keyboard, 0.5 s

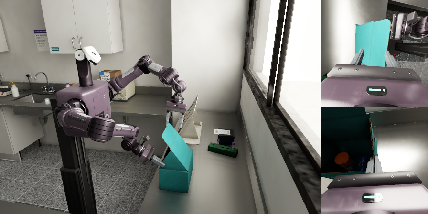R -9 681 1006, 83 52 -20, -23 0 -97, 2. L 56 505 1109, -17 94 -28, -97 -11 23, 62. Base. Camera 837, -1 34 94, 100 3 0

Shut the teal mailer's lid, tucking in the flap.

R> x2 L> a11 f59 w3
